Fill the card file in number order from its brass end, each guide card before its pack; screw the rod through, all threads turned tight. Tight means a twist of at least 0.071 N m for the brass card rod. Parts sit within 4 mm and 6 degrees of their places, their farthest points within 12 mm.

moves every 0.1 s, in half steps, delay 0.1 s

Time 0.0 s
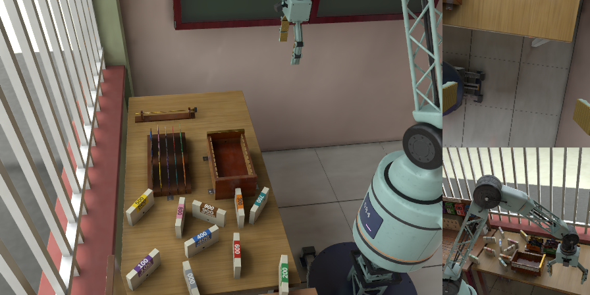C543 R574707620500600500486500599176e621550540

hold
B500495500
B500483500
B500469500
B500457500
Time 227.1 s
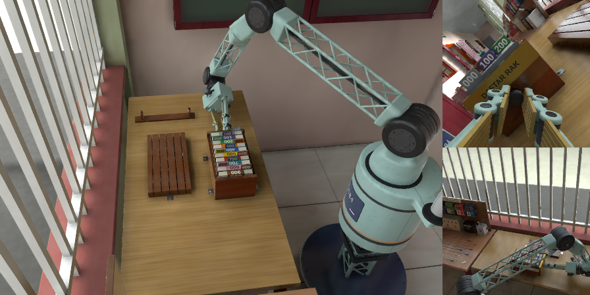C543 R508770562514518403444582507023e544656601

R501500499513514420500
R503500500512516422500
R503500500514516421500
R503500500513514420500
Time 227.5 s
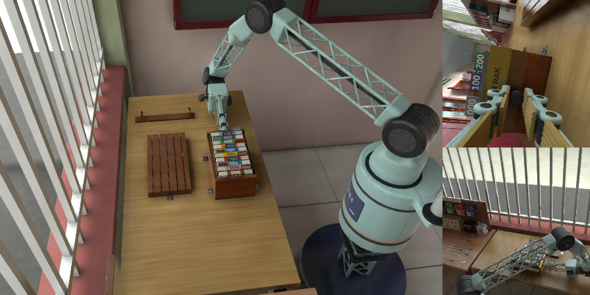C543 R508771562513517402509598519023e544656602

R501500499513512420500
R501498499512514422500
R503498497512516422500
R503498500510516420500
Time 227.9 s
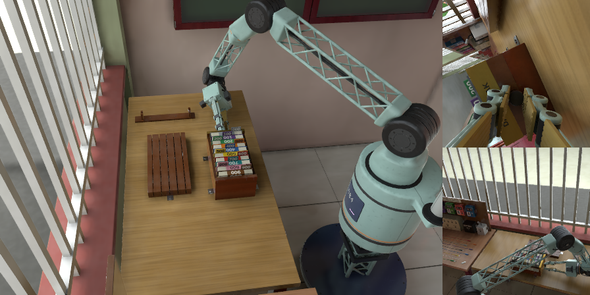C543 R508771562514519403558578523023e544656601

R501498499510514420500
R501498499510514420500
R501498499512514422500
R501500499512516422500
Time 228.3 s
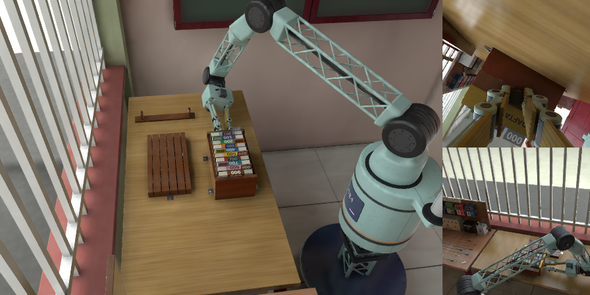C543 R508771562514519403594529519022e544656601

R500500500510516420500
R501500501510516423500
R501500501510516423500
R501500501512516422500
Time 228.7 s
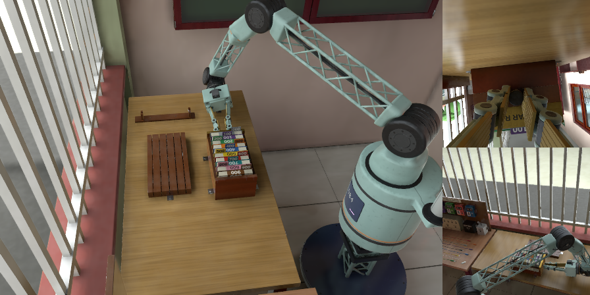C543 R508771562515518403595469508022e543656601

R501500501512516422500
R501500501513514423500
R501500501513514423500
R501500501513516423500
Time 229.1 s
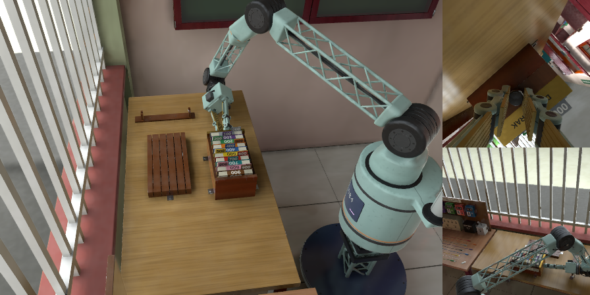C543 R508771562515517403561421495023e543657601

R501500501513516423500
R501498501514516421500
R501498501514514421500
R501498501513514423500
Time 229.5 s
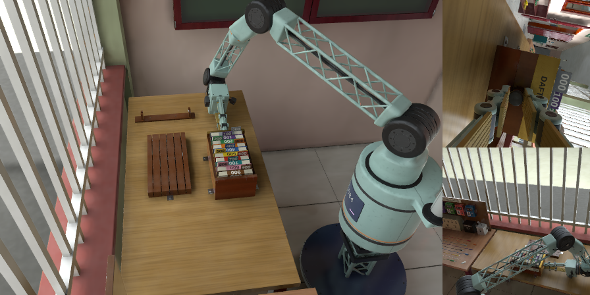C543 R508771562514517402504402483023e544656601

R501498501513514423500
R501498501512514422500
R501498501512514422500
R501498501507510442500
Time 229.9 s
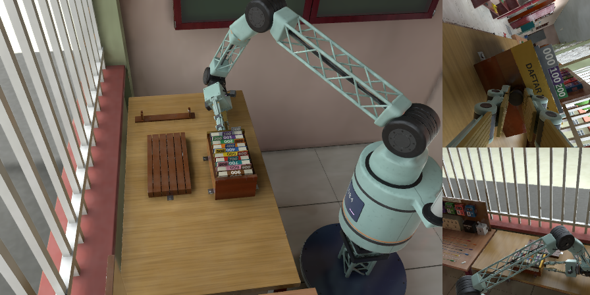C543 R508771562514518403446419477023e544656601

R501498501504504474500
hold
hold
R500498503499500501510
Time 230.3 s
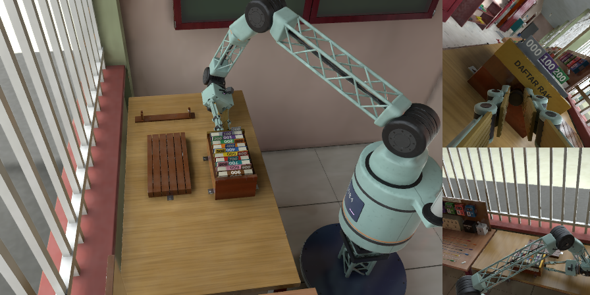C543 R508771562514518403426437477022e544656601

hold
hold
hold
hold
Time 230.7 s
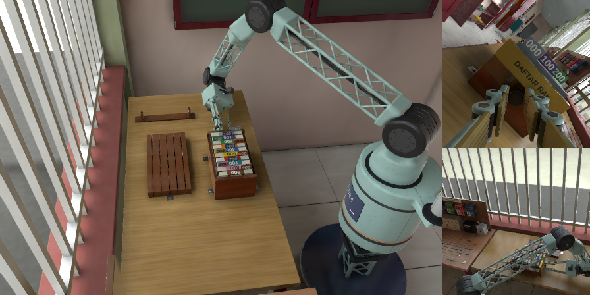C543 R508770562514518403426437478033e544656601

hold
R501502499499498507500
R500502500495494536500
R500500500491488567500
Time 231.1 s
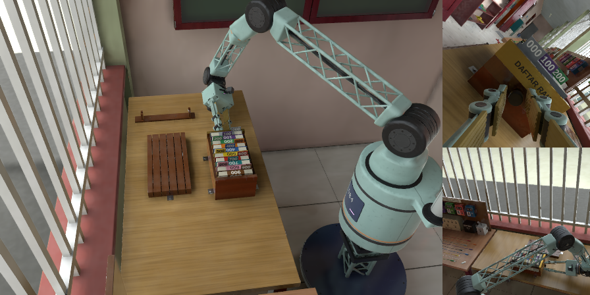C543 R508771562514518403427435477033e544656601

R500498500488486578500
R500500500488486578500
R500500500490486577500
R500500500490484577500
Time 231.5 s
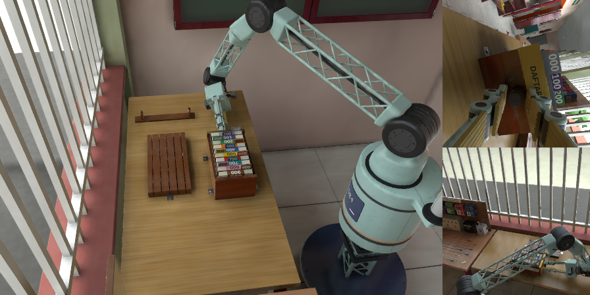C543 R508771562514518403474406479033e544656601

R500500500488484578500
R499500501488486578500
R500498503488486578500
R501500501488486578500
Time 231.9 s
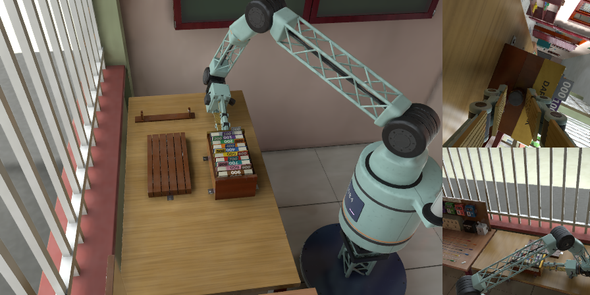C543 R508771562514518403534407488033e544656601

R500502500490486577500
R500500500490486577500
R500498500488484578500
R500500500488484578500
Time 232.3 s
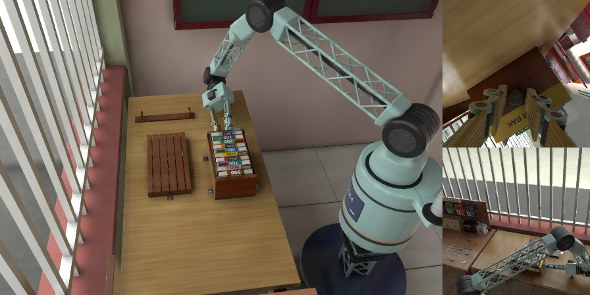C543 R508770562514518403586449502033e544656601

R500500500490486577500
R500500500488486578500
R500500500488484578500
R500500500490484577500
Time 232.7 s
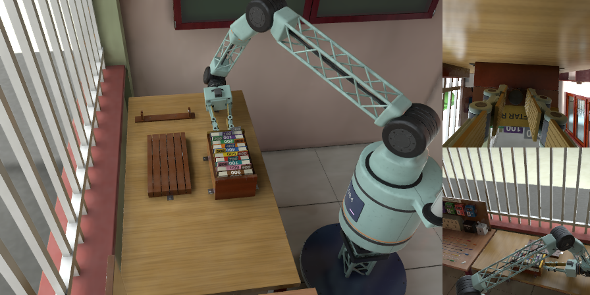C543 R508771562514518403599507515033e544656601

R500500500490486577500
R499500501488486578500
R500500500488486578500
R500500500490486577500
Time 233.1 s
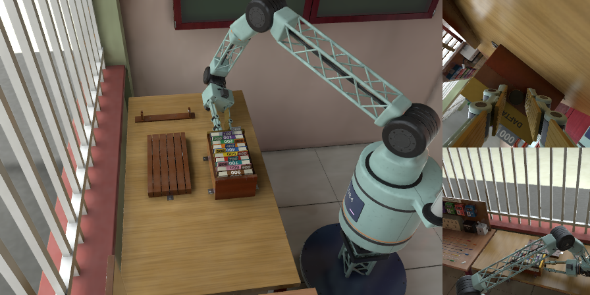C543 R508771562514518403580556522033e544656601

R500500500490484577500
R500500500488484578500
R500500500488484578500
R500500500488486578500
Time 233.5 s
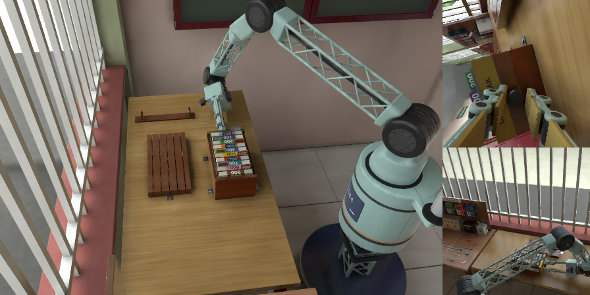C543 R508770562514518403531593522033e544656601

R500500500490486577500
R500500500490486577500
R500500500488484578500
R500500500488484578500
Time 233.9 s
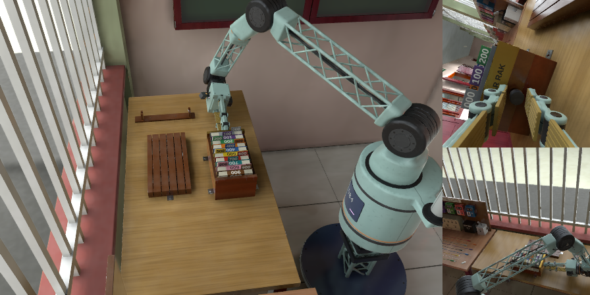C543 R508770562514519403471595514033e544656601

R500500500489486571500
R500500500494492540500
R500500500498498511500
hold
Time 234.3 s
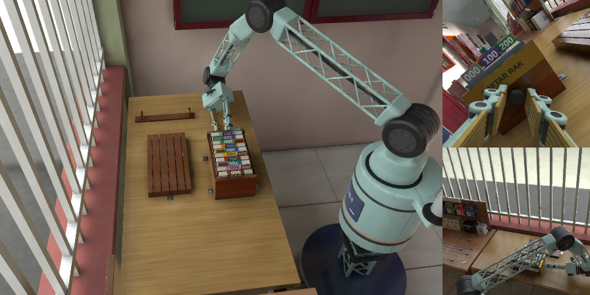C543 R508771562514518403429570503033e544656601

hold
R500500500500500500487
R500500500
hold
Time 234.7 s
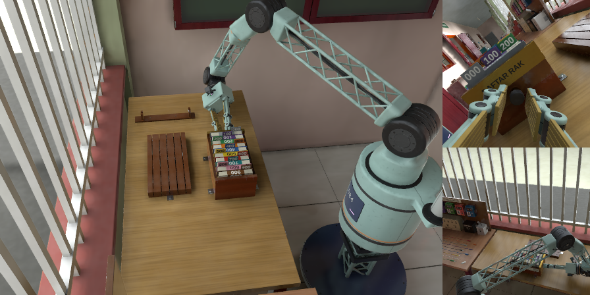C543 R508770562514518403429570503031e544656601

hold
R500498500502502491500
R500500500505508462500
R500500500508512434500
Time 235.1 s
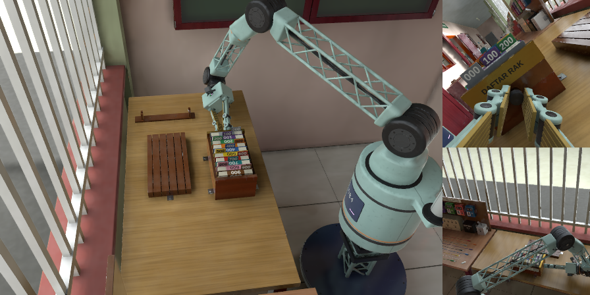C543 R508771562514518403431572504023e544656601

R500500500510514423500
R500500500513516423500
R501500499516516423500
R501500499514516421500
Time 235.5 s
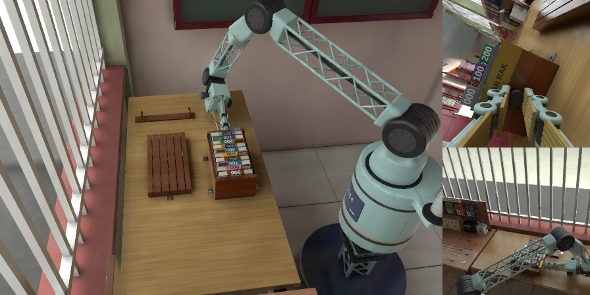C543 R508771562514517403479597514023e543657601

R500500500512514422500
R501500499512514422500
R501500499512514422500
R501500499510514423500
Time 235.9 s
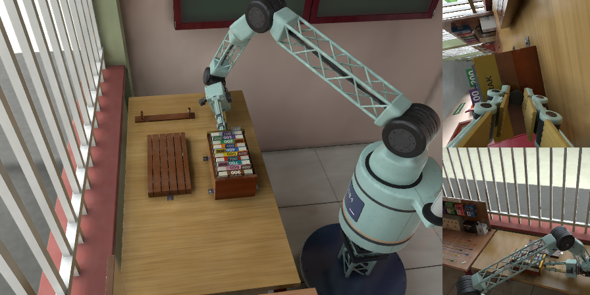C543 R508771562514518403539589522023e544656601

R501500499510514423500
R501500499512514422500
R501500499512514422500
R501500499512514422500
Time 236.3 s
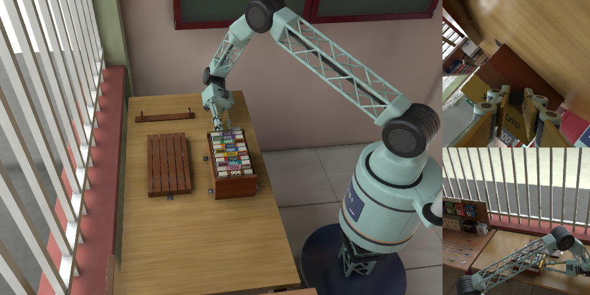C543 R508771562514518403584549521023e544656601

R500500500512516422500
R501500501510516423500
R501500501510516423500
R501500501512516422500
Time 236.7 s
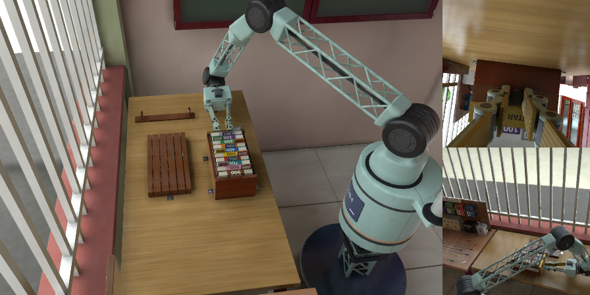C543 R508771562514518403599491513022e543656601

R500500500513516423500
R500500500513516423500
R501500501512516422500
R501500501512516422500
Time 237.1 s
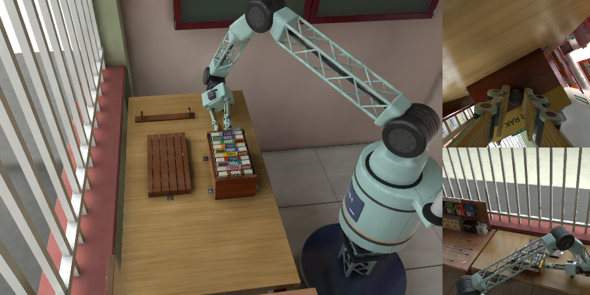C543 R508771562514518403577436499023e544656601

R501500501512516422500
R501500501513516423500
R501500501513514423500
R501500501513514423500
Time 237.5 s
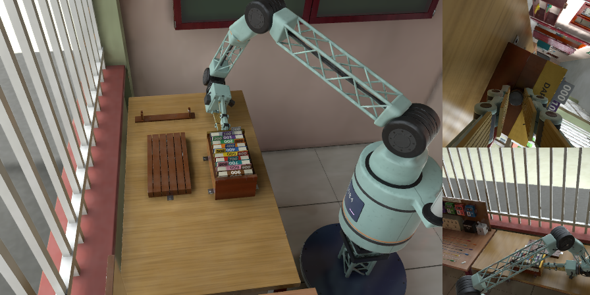C543 R508771562514517402519403486023e543657601

R501498501513514423500
R501498501513514423500
R501498501514514421500
R501498501513514420500
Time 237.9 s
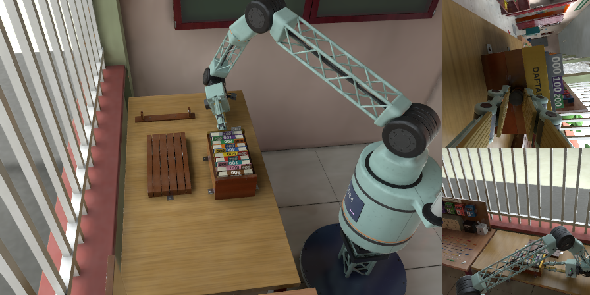C543 R508771562514518403467408479022e544656601

R501498501511514429500
R500498503505508459500
hold
hold
